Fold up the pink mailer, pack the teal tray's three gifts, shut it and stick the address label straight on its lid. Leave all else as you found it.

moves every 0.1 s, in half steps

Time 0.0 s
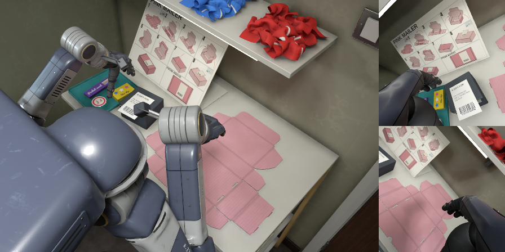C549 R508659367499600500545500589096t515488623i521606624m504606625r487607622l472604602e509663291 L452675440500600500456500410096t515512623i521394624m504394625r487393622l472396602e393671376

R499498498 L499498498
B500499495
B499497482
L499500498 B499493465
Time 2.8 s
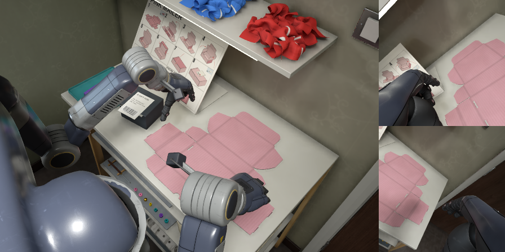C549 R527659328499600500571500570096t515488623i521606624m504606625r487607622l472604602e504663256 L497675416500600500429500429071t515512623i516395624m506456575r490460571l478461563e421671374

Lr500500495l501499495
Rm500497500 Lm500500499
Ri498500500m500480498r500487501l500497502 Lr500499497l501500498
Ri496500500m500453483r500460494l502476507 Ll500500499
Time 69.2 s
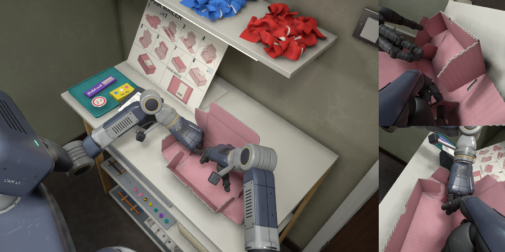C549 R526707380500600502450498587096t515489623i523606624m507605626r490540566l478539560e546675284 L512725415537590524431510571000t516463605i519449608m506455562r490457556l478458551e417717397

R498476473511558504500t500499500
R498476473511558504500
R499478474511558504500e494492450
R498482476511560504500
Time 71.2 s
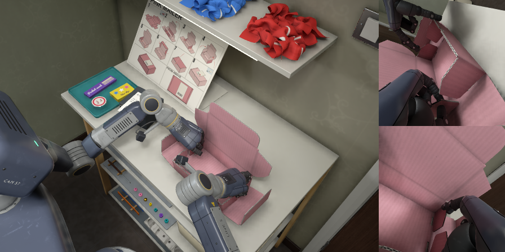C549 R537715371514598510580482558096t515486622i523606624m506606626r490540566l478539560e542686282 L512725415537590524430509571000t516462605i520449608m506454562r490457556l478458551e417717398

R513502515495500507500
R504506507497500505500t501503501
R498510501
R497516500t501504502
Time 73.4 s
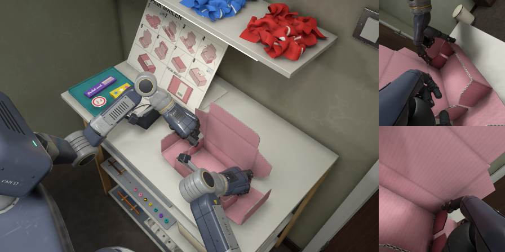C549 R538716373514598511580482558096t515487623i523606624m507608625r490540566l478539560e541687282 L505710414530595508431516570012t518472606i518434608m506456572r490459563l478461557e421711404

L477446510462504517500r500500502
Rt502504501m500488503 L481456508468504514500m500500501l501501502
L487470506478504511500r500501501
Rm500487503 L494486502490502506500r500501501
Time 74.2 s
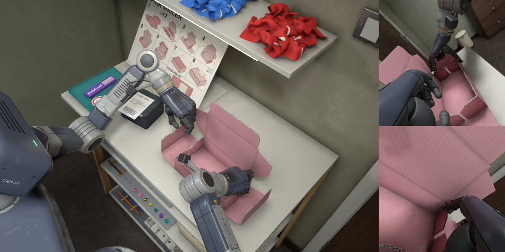C549 R538716373515598511580481558096t516488623i523606624m506608625r490540566l478539560e541687282 L500699414519597482430526567012t518472606i518434608m506456574r490460566l478461560e425703411

Lt500500501i500499502m500500501
Rm500486503 Lt500506508i499491511m499499512
Lt500517517i501476517m499491532
Rt501504500 Lt499531516i503469513m499462546
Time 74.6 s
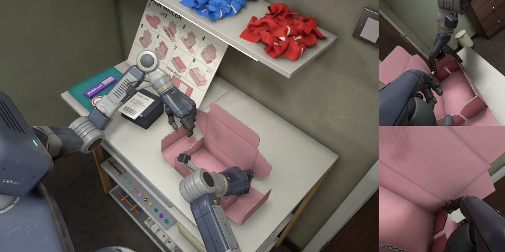C549 R538716373515598511580481558096t516488623i523606624m506607625r490540566l478539560e541687282 L500700414519597482430526567034t518484620i517415624m505453598r490460566l478461560e425703411

Lt499531508i506473504m501441537
Lt499522500i503485499m501448517
Rt502503501m501485503 Lt498510499i504494499
Rt501503501 Lt498505499m500490499
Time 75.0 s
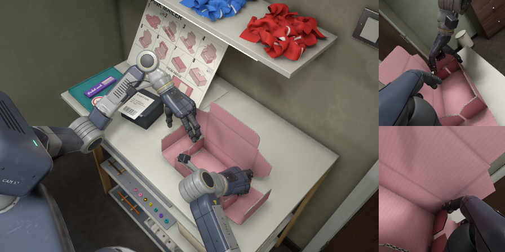C549 R538716373515598511580481558096t517488622i523606624m506607625r490540566l478539560e541687282 L500700414519597482430526567096t516511623i523394624m506396625r490460566l478461560e425703411

Rt500503501
hold
Rt499504501 L497500503497500497500t500491501i500512501m500510500
Rm500485504 L492502509491500492500i500514501m500513500
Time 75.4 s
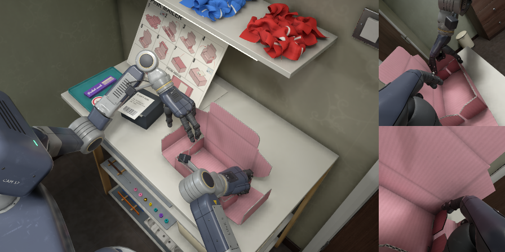C549 R538716373515598511580481557096t516488622i523606624m507607625r490540566l478539560e541687282 L500699415521596481431528567091t515507624i524402626m506399625r490460566l478461560e425703411

L484502519483500483500t500492501i500506500m500512500
Rm500484504 L477502528474500472500t500494500i500503500
Rm500484503 L472508532470500468500i500502500m500501500e469528485
Rt499504501 L470518533468500469500t500490501i499507500m500504500r500500499l501499498
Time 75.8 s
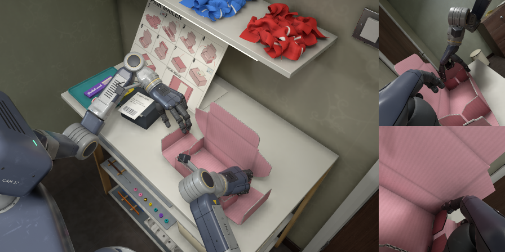C549 R538716373515598511580481557096t516488622i523606624m506607625r490540566l478539560e541687282 L495700420540584463440554558076t515500624i524408625m506407625r490460566l478461560e420708408

L475536526474500475500t500497500i500501500m500502500r500500501l501500500
Rm500484503 L485558516484500485500t499500500m501500500
L492564506492500491500t500503499r500500501l500500501
L498552501t500502500m500499500
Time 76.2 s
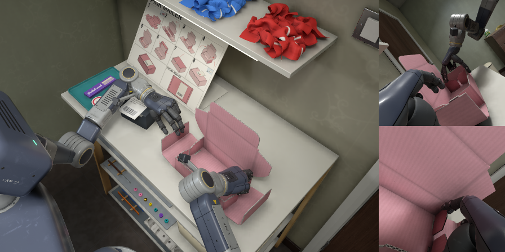C549 R538716373515598511580481557096t515488622i523606624m506607625r490540566l478539560e541687282 L492712423549574453447568551074t515498624i524409625m507408625r490460566l479461560e416713403

Rm501483503 L501532502
L502514499
hold
hold
hold
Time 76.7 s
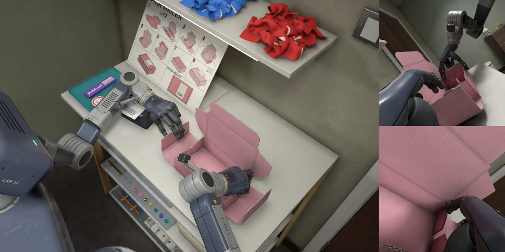C549 R538716373515598511580481557096t515489623i523606624m507607625r490540566l478539560e541687282 L492714423549574454447567551075t515498624i524409625m506408625r490460566l479461560e416714402

Rt499504500
hold
Rm500483502
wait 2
Rt500503501m500482503 L509524498505502506500
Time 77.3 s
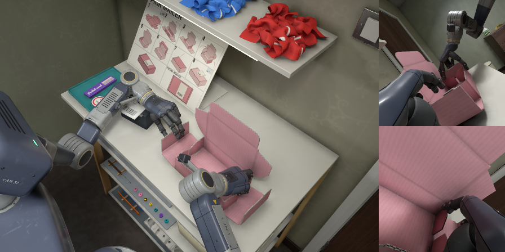C549 R538716373515598511580481557096t515489622i523606624m506607625r490540566l478539560e541687282 L492714423549574454446567551075t515498624i524409625m506408625r490460566l479461560e416714403

L515544493510502512500
L523536481508500509500
L529518470505500503500
L531508468
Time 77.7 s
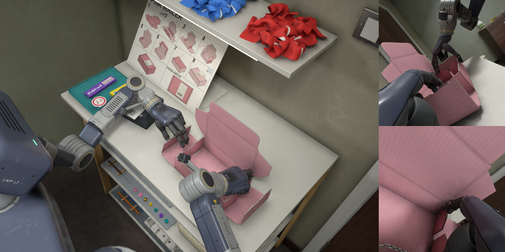C549 R538716373515598511580481557096t515488622i523606624m506607625r490540566l478539560e541687282 L496721420544579458443561556074t515498625i524409625m506408625r490460566l479461560e417715401

L528506471
L523492475493500495500
Rm500481504 L520476480485500489500
L512468487485500486500
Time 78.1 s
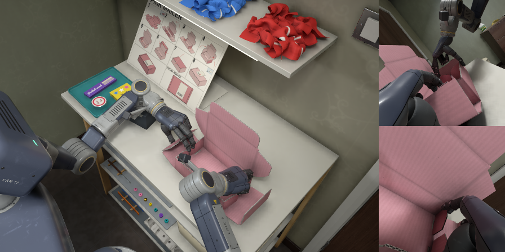C549 R538716373515598511580481557096t515488622i523606624m506607625r490540566l478539560e541687282 L501718414546576455446565553076t515500624i524409625m506408625r490460566l479461560e419716399

L506470492487500488500
L506474492488500489500t500498500
L509478489491500489500
L512480487492500491500t500497500
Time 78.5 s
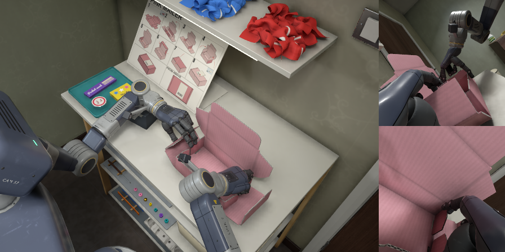C549 R538716373515598511580481557096t514489622i523606624m506607625r490540566l478539560e541687282 L503712412553568449452574547077t515501624i524409625m506408625r490460566l479461560e420717397

Rt501503501 L514484485493500495500t501496500
Rm501481503 L515486484495500497500t501495500
L517490483496500495500t501494501
L517494483
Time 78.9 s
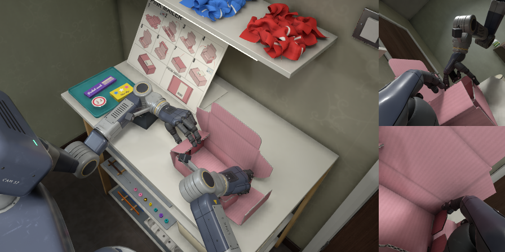C549 R538716373515598511580481557096t514488622i523606624m506606626r490540566l478539560e541687282 L506709409555564446454577544076t515500624i524409625m506408625r490460566l479461560e421717396

Rt502504501 L515496484
Rm501482502 L511500488t500495501
Lt500494501
Lt501492501
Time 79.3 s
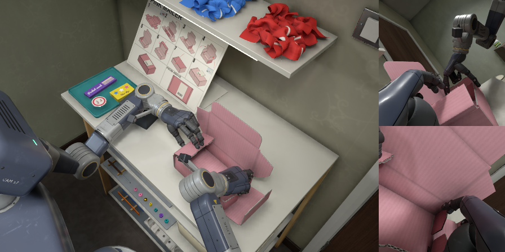C549 R538716373515598511580481557096t515489622i523606624m506607625r490540566l478539560e541687282 L508708407555563446455577544078t515502624i524409625m506408625r490460566l479461560e422717395

Lt501491501
Lt501490501
Rm501481503
Lt501490500
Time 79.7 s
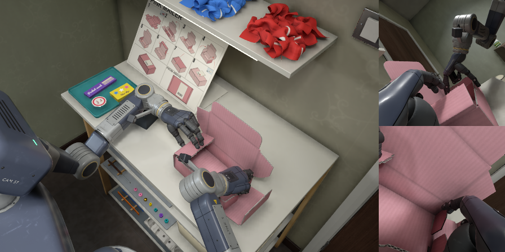C549 R538716373515598511580481557096t515489622i523606624m506607625r490540566l478539560e541687282 L508708407555563446454577544077t515500624i524409625m506408625r490460566l479461560e422717395

Rt502503501 Lt501490500
Lt501490500
Rt503503501
Lt500492501
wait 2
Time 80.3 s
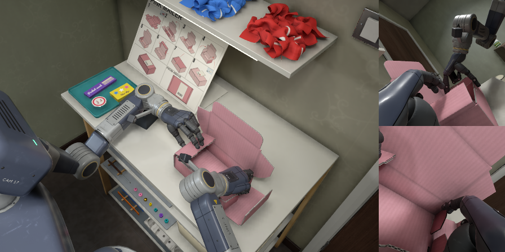C549 R538716373515598511580481557096t515488622i523606624m507607625r490540566l478539560e541687282 L508708407555563446454577544074t515498624i524409625m506408625r490460566l479461560e422717395

Rm500481503
hold
hold
Lt500493501
hold
hold
Rm500480503
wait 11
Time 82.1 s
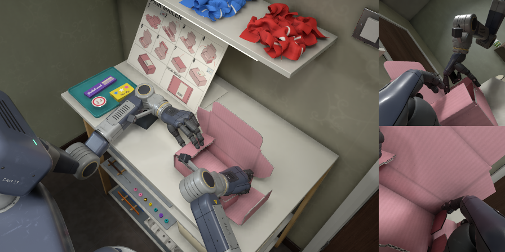C549 R538716373515598511580481558096t515489623i523606624m506607625r490540566l478539560e541687282 L508708407555563446454577544074t515498625i524409625m506408625r490460566l479461560e422717395

L505500496500500500500t500498500i500507500m500507500
L506498495503500503500t500501500i500512500m500512500
L508500494505500506500i500512500m500512500
Rm500479502 L508502494509500508500i500512500m500512500
